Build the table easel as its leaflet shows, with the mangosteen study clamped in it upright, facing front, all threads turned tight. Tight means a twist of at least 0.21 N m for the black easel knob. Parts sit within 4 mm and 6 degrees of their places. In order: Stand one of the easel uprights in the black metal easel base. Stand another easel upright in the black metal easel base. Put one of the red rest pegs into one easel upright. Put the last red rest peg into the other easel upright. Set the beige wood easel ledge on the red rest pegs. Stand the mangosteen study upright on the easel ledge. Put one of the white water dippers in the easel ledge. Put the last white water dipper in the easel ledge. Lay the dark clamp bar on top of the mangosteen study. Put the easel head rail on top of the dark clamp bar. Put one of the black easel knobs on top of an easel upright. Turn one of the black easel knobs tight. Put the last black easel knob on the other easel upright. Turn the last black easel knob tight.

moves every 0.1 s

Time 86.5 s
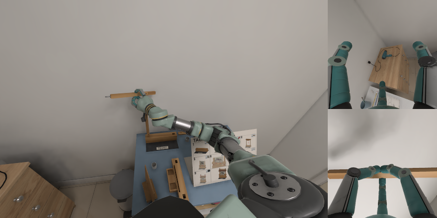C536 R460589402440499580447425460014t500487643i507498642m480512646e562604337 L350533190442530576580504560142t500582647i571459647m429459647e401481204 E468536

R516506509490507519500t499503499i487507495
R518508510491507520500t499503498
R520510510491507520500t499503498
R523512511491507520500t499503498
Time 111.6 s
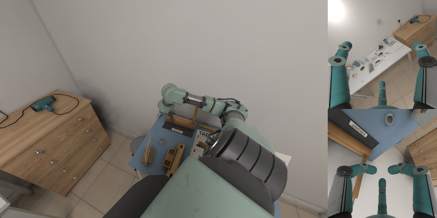C543 R500635388486591538402482508029t500478633i520511632m481511633e575592346 L367531151423530556560504580142t500582647i571459647m429459647e411479178 E452543

R526502507498487482500
R527503505497487482500
R528503504496486482500
R528503503495486482500
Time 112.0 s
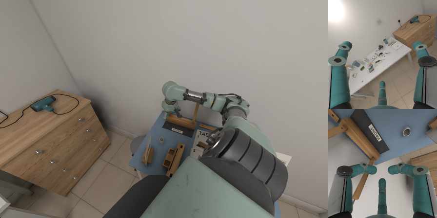C543 R509636390500594534400503492029t500478633i520511632m481511633e576587348 L367531151423530556560504580142t500582647i571459647m429459647e411479178 E452543

R529503501494486482500
R530503500494487482500
R531504498493487483500
R532504497493487483500
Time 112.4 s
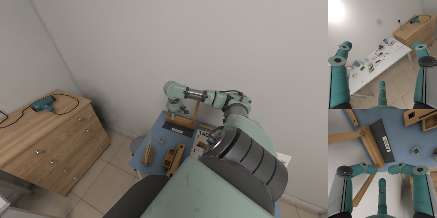C543 R520638390515595529406523475029t500478633i520511632m481511633e577583349 L367531151423530556560504580142t500582647i571459647m429459647e411479178 E452543

R532504495492487483500e504495500
R533504494491487483500e504496499
R534505492490487484500
R535505491490487484500
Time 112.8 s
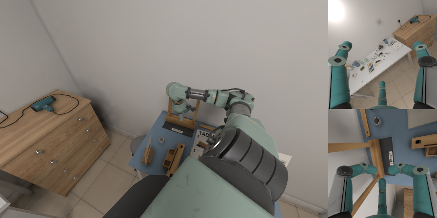C543 R531640389530593523417537458029t500478633i520511632m481511633e579581348 L367531151423530556560504580142t500582647i571459647m429459647e411479178 E452543

R536506489489488485500
R537506488488488485500
R538507487487488485500
R539507486486488485500
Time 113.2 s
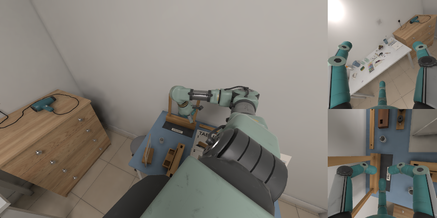C543 R544642385543589516432544441029t500478633i520511632m481511633e582577348 L367531151423530556560504580142t500582647i571459647m429459647e411479178 E452543

R540507484485489486500
R541507483485489486500
R542508482484490487500
R542509481483490488500
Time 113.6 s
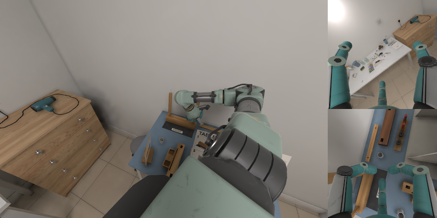C543 R558645380556583507448542425029t500478633i520511632m481511633e585573347 L367531151423530556560504580142t500582647i571459647m429459647e411479178 E452543

R542511481482491489500
R541511480482491490500
R541513480481492491500
R541514480481492492500
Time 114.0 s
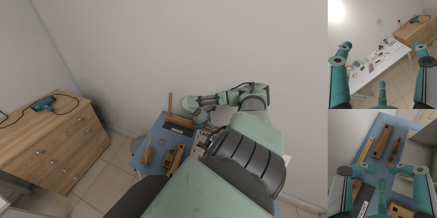C543 R572649373566575497461530413029t500478633i520511632m481511633e587570346 L367531151423530556560504580142t500582647i571459647m429459647e411479178 E452543

R541515480480493493500
R540517480479493495500
R539519480479494496500
R537521481479495498500e504515493
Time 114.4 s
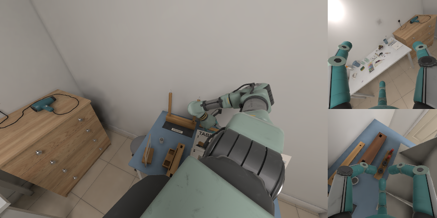C543 R586655367572568485471510405029t500478633i520511632m481511633e589571344 L367531151423530556560504580142t500582647i571459647m429459647e411479178 E452543

R535524482479496499500
R533526484478497500500
R530530484478498502500
R526533486478499504500
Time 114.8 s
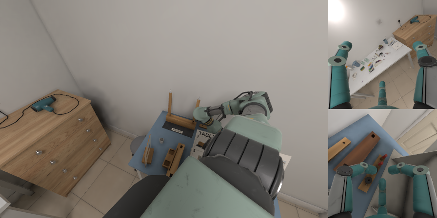C543 R598664361573562471474485405029t500478633i520511632m481511633e590579341 L367531151423530556560504580142t500582647i571459647m429459647e411479178 E452543

R522535487480500505500
R519534489482501505500
R514527491486500504500
R510518493490500503500
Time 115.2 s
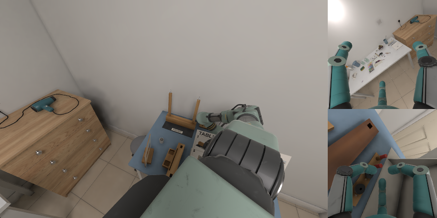C543 R605676357569557456475462411029t500478633i520511632m481511633e586593337 L367531151423530556560504580142t500582647i571459647m429459647e411479178 E452543

R505509496
hold
hold
R500499499
R500499499500500500500
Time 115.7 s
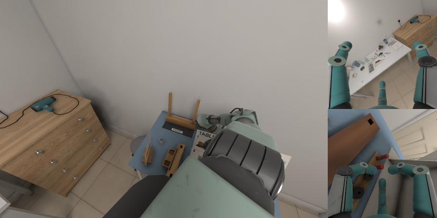C543 R606678356569556454476458413029t500478633i520511632m481511633e585596336 L367531151423530556560504580142t500582647i571459647m429459647e411479178 E452543

hold
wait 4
R499498498
hold
hold
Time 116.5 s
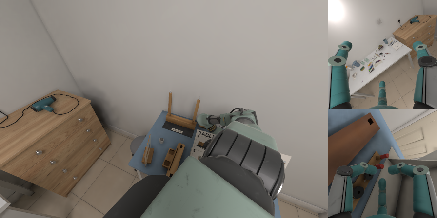C543 R605678356569556454475458413029t500478633i520511632m481511633e585596336 L367531151423530556560504580142t500582647i571459647m429459647e411479178 E452543

hold
R504502496
R507505494
R512510490
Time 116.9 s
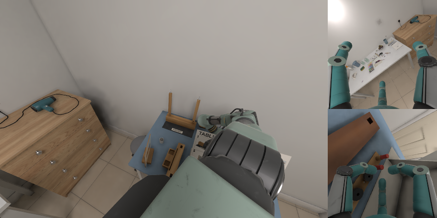C543 R607680355569556454475458413029t500478633i520511632m481511633e585596336 L367531151423530556560504580142t500582647i571459647m429459647e411479178 E452543

R515512488
R515512488
R512510490
R509507493
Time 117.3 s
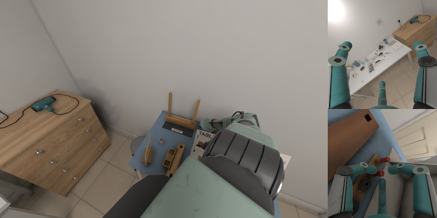C543 R611684351569556453475458413029t500478633i520511632m481511633e586599334 L367531151423530556560504580142t500582647i571459647m429459647e411479178 E452543

R506504495
R504502497
R502500498
hold
hold
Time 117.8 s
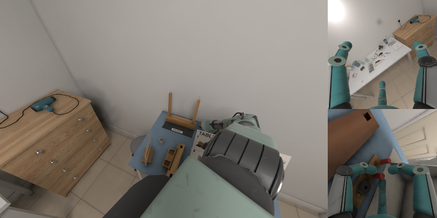C543 R613685350569556454475458413029t500478633i520511632m481511633e586599333 L367531151423530556560504580142t500582647i571459647m429459647e411479178 E452543

Rt500508500i493496500m505497500
Rt500510500i491495500
Rt500504500i496498500
Rt500504500i496498500m505497500
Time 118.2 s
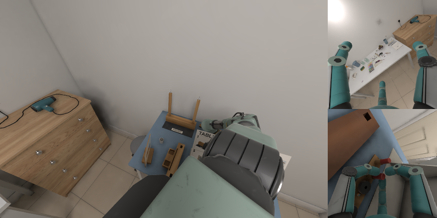C543 R613685350569556454475458413016t500485633i513507633m485509633e586599333 L367531151423530556560504580142t500582647i571459647m429459647e411479178 E452543

Rt500500499i499500499m502499499
Rt500503497i495498497m504498496
Rt500505496i493496495m507496494
Rt500505496
